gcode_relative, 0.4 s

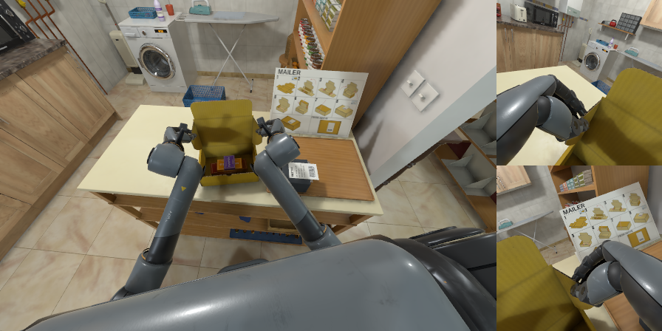R 574 -159 1040, 65 45 -61, 57 -82 0, 0, tips 17 39 123, 24 55 124, 6 53 124, -14 62 120. L 599 99 1042, 58 -54 -61, -69 -72 -1, 0, tips 18 -38 123, 24 -56 124, 6 -53 123, -14 -59 120. Base. Head -12 55. Camera 119 -15 1478, 56 -12 -82, -21 -98 0

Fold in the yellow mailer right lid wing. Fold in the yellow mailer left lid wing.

T1 G91 G1 X-15.0 Y21.7 Z-7.0 A0.7 B-1.1 C-4.8 S0.0
T1 M100 (middle) 0.0 0.6 1.1
T2 G91 G1 X-19.3 Y-15.4 Z-9.1 A-1.5 B-0.9 C2.8 S0.0
T2 M100 (middle) 0.0 -1.6 0.1
